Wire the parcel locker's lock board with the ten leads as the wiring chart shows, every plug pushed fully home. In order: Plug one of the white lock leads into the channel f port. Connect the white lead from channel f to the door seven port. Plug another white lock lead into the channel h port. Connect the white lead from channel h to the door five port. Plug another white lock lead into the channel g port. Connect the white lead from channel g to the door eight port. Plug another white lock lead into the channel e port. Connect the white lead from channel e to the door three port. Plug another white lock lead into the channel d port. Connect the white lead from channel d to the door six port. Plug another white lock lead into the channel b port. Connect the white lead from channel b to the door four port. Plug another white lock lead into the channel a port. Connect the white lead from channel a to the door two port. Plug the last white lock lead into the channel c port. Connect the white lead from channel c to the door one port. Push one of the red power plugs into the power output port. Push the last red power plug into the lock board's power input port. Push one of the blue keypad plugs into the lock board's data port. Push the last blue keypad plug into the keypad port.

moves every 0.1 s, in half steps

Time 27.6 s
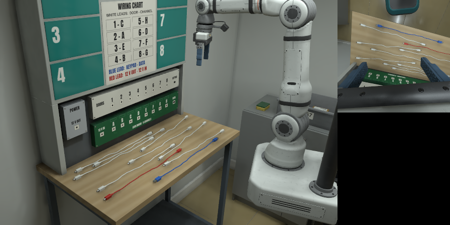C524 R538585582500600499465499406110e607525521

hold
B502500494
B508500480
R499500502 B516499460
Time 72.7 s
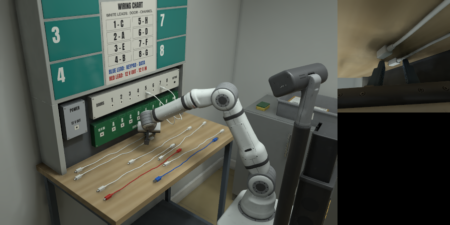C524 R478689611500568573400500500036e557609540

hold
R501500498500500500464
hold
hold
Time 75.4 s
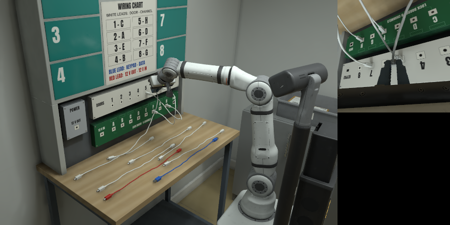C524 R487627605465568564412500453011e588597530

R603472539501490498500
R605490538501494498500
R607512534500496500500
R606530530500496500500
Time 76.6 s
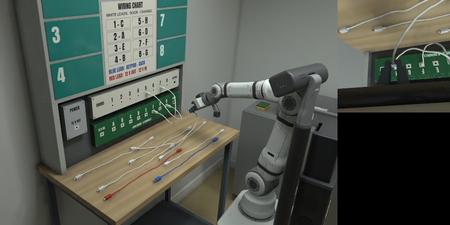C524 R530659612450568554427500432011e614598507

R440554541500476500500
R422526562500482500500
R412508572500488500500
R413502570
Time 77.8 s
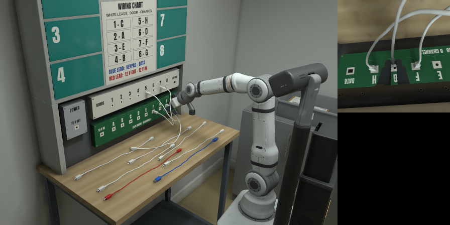C524 R500664628444568548435500424011e592598535

hold
hold
hold
hold
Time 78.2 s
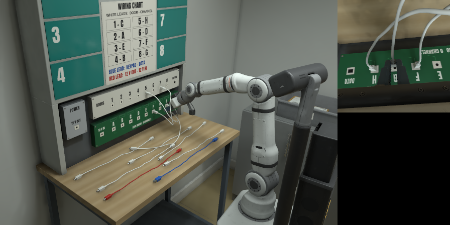C524 R500664628444568548435500424011e592598535

R488498511500498500500
R478498520
R476500521502498501500
R482500515
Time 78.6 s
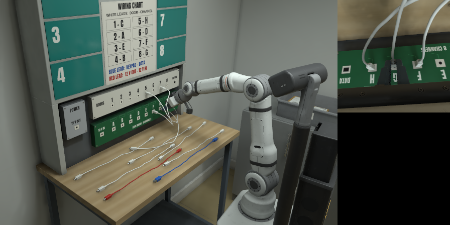C524 R496664631444568547436500423011e589598538

R485498512
R485500514
R482500517
R479502518
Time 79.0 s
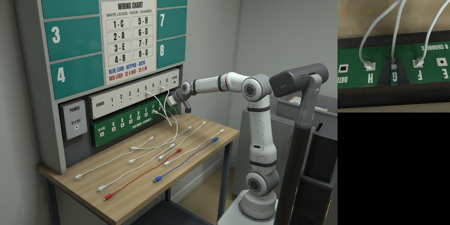C524 R494664633444568547436500423011e587599540

R482502515501500503500
hold
hold
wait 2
R491500508
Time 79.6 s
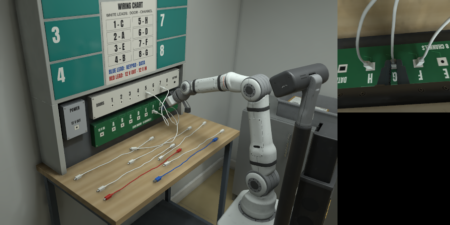C524 R494664633444569546436500423011e586599541

R495500502501500503514
hold
hold
hold
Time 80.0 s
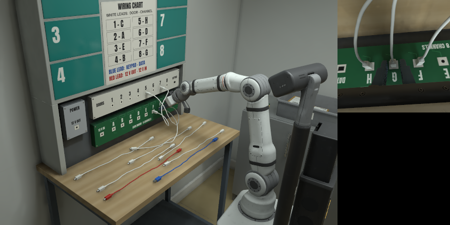C524 R493664633444568547436500423025e586599540

R503496497
R512484489
R525470481
R546472463
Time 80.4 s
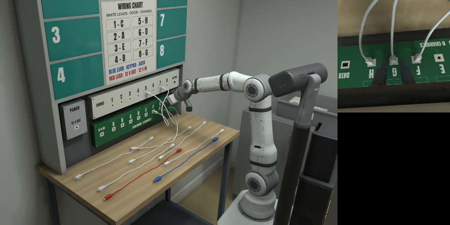C524 R497660631443568547436500423025e589598538

R565486446
R580496432500498500500
R586498428
R588500427499496497500
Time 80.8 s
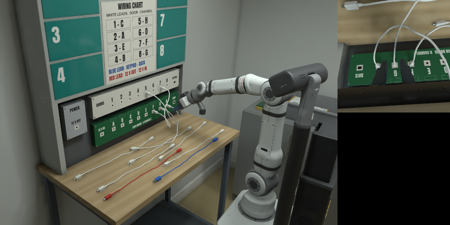C524 R513660618443567547437500422025e602596524

R589500425497494497500
R589498425497488497500
R585496425497484497500
R562496430498474495500
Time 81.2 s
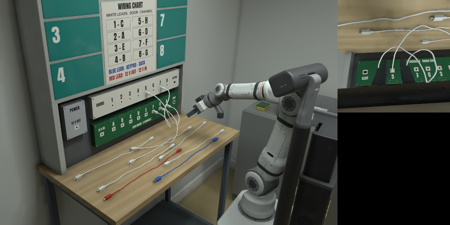C524 R530659603440569540444500417025e614599506

R533496435498466495500
R490502435497462497500
R456510430499460497500
R431520424499462497500
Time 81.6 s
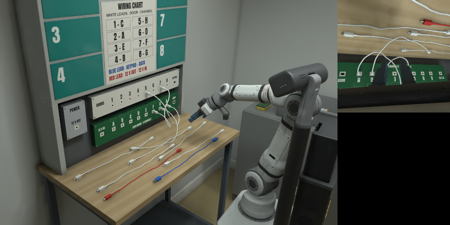C524 R527660589433571523468501405025e617600500

R419526422499468496500
R413530422498472495500
R409530427497472497500
R402528439498472499500
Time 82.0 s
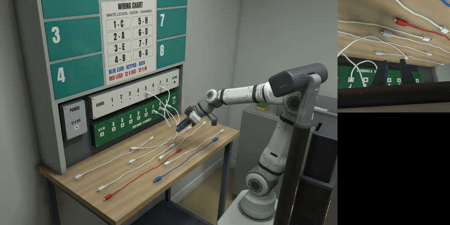C524 R510666574432573509487500401025e618599509

R395526454499474497500
R388526475499478497500
R386524493499480497500
R386530506500484500500
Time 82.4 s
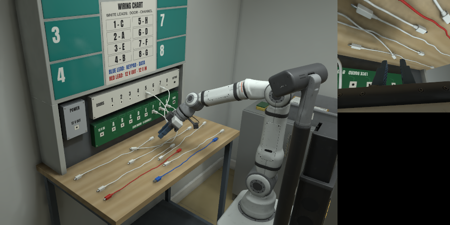C524 R491670569433574500500500400025e604596522

R389536509500488500500
R396544509500488500500
R404544508500488500500
R423538508499488502500
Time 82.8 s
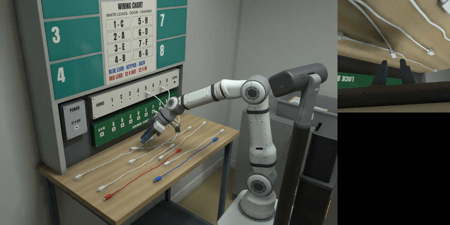C524 R469679570434575493510500401025e584598533

R445526507499490502500
R473514506
R489504502500498500500
hold
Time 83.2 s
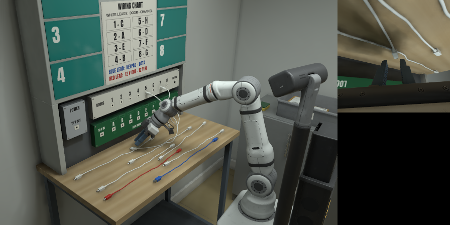C524 R463682571434574490514500401025e577601537

hold
hold
R492508497500494500497
R481518494500490500500
R473526491500486500500
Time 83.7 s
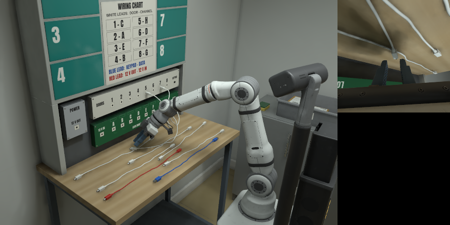C524 R463683571434574489517500401025e574601538

R476528490499486502500
R485526493
R492522497
hold
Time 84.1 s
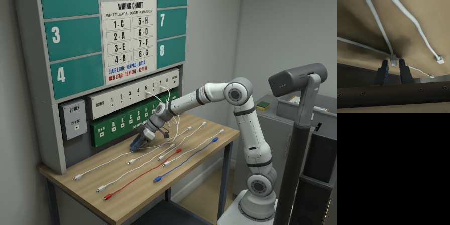C524 R458689569435574484523500403022e570603540

hold
R500500500
R500500500500500500478
hold
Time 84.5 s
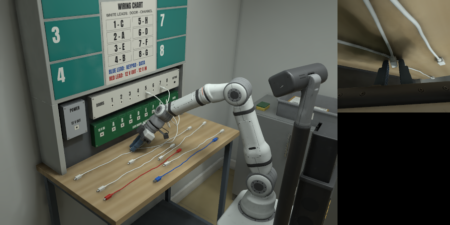C524 R458689569435574484523500403020e569603541

hold
hold
hold
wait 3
R502476501
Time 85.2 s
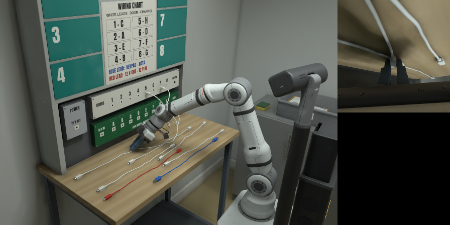C524 R458689569435574484524500403011e569603541

R506450502
R518420508502504501500
R530408517500510500500
R547402524500518500500
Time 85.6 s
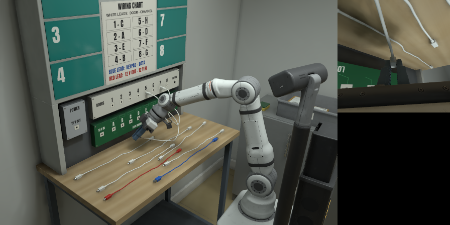C524 R461676571434574486521500402011e576601537

R558406528501522498500
R566410531501524498500
R571414535500526500500
R576420538500528500500
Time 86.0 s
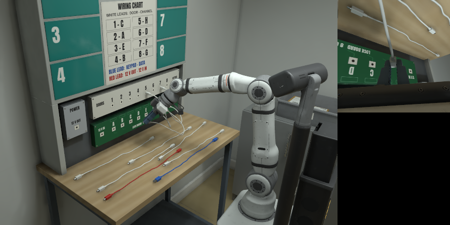C524 R476655578433574499502500400011e590597531

R578424543501530498500
R578428550501532498500
R578432556501534498500
R577438564500534500500
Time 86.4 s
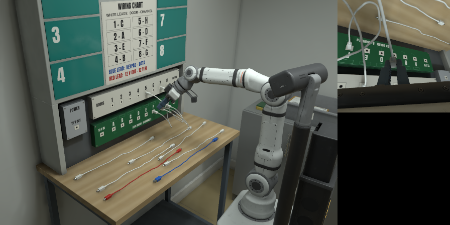C524 R492641588435575514479500402011e602596524

R577446573500534500500
R573454584501534498500
R568462591499534497500
R561474599499534497500
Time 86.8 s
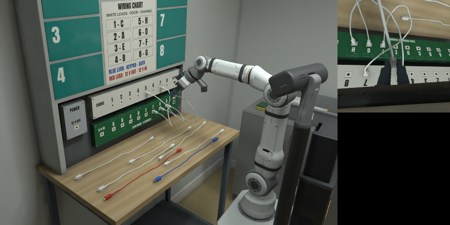C524 R506632605440575528457499410011e604596521

R557486606500534500500
R545504610500530500500
R530518611501526498500
R501526608501522498500
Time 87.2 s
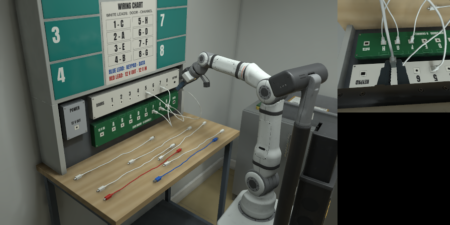C524 R514633627447576539440499420011e599596528

R480524597503516499500
R467518571502508501500
R467510546
R478500520
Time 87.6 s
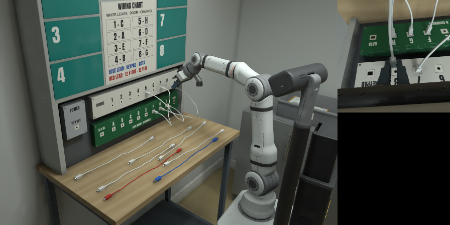C524 R509636639449575542436500423011e591598539

R489500507
hold
R500500500
hold
hold
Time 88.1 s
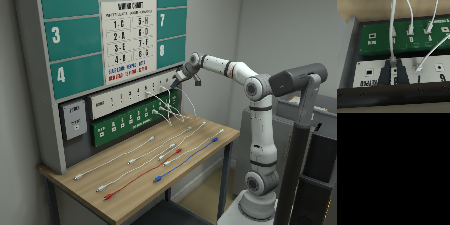C524 R507635640449575542436500423011e590598540

R492496506497502497500
R483490513496502494500
R480492516
R482496515499500497500
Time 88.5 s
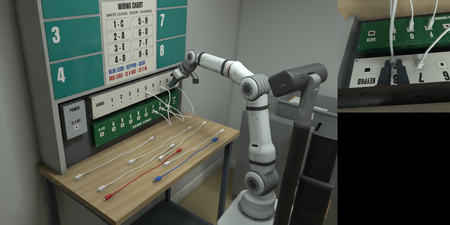C524 R504634643452577541435500424011e587600544

R486496510
R486500510
R489500509
R490500509
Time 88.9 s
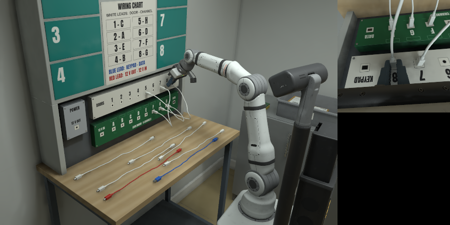C524 R502634644452578541435500424011e585601547

R490500511
R490502511
R488502511
hold
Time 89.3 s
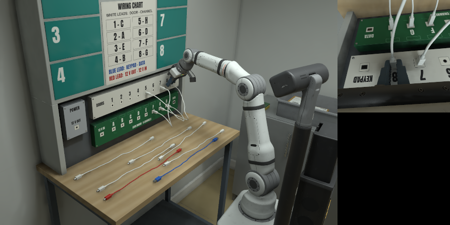C524 R501634645453579540436500424011e583601549

hold
R487502513
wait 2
R490502509506500506500
R496502507509500510500
R499502504509500511500
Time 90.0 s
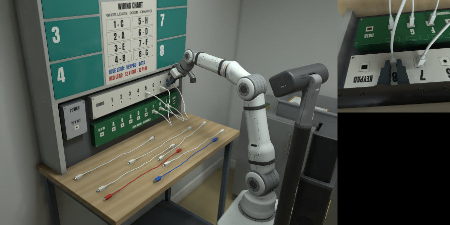C524 R501634645451577542436500423011e585601547

R500502500508500509500
R496502505
R491502508503500503500
R490500509
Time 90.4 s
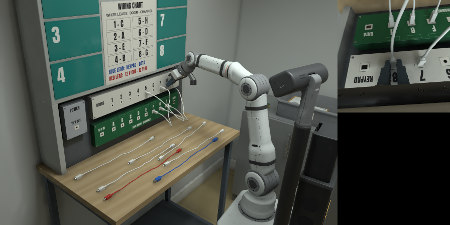C524 R501634645448573544436500423011e586600545

hold
hold
R500500500
R511500491
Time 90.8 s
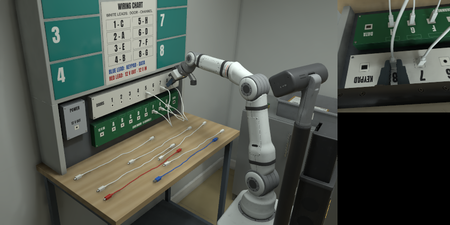C524 R501634645447573544436500423011e586600545

R521500482
R529500476
R524510479
R520522484499500497500
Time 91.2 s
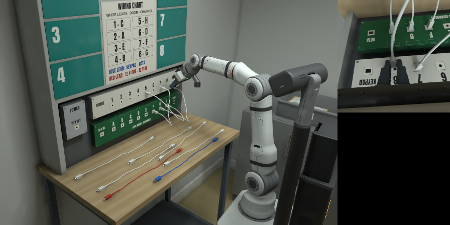C524 R506635641447572545436500423011e590598540

R512534489
R509542492
R506542496
R506536496
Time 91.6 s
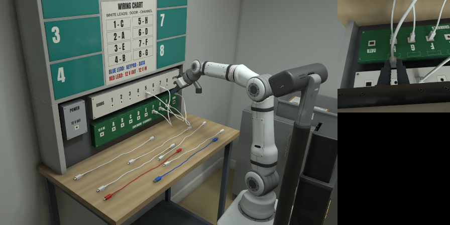C524 R508644639448573544436500423011e592598538

R503522499
hold
hold
R500500500
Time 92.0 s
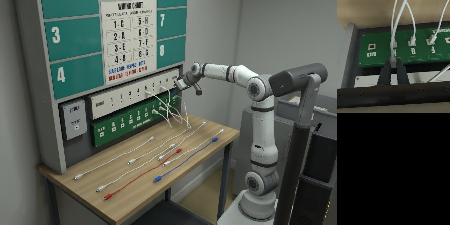C524 R508646639448573544436500424011e592598538

hold
hold
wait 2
R497484503497500497500
R494470506494500494500
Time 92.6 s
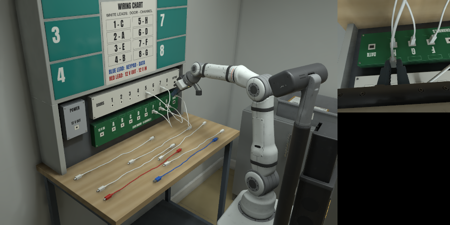C524 R508646639448573544436500424011e592598538

R491460508491500490500
R491458508491500489500
R491460508491500490500
R492466506492500493500
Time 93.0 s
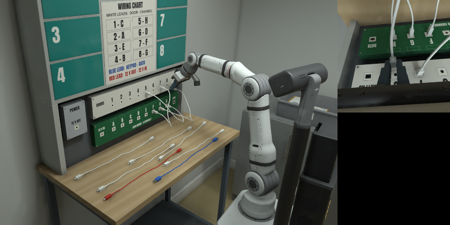C524 R506637641454580539436500423011e587599544

R495480502
hold
hold
hold
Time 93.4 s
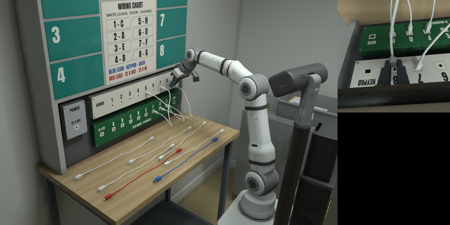C524 R506634641455581537436499423011e586600545

R500500500501500498500
hold
hold
R499498502
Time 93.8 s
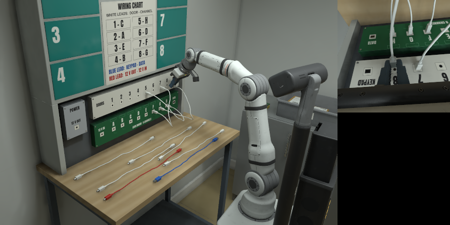C524 R506634641456581538436500423011e586600546

R496498505
R491500508501500503500
R489500509
R491500508
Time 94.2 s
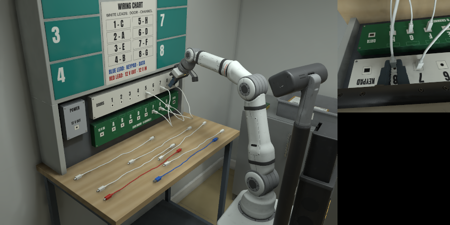C524 R504634642455581538436500423011e585601547

R491500508
R490500509
R490500509
R491500508
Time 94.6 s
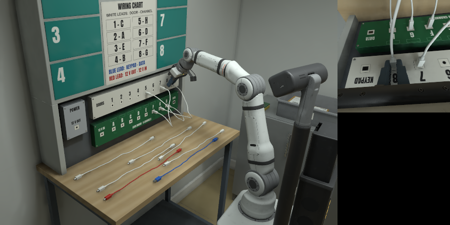C524 R502634644455581538436500423011e583601549

R491500508
R491500508
R490500509
R487502513
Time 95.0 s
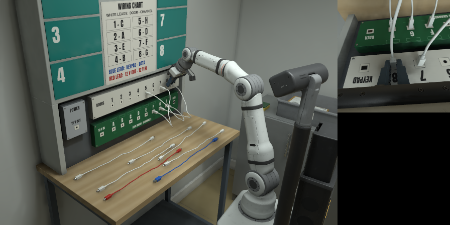C524 R501634645455581537436500423011e582602550

hold
hold
R497502503
R508502494
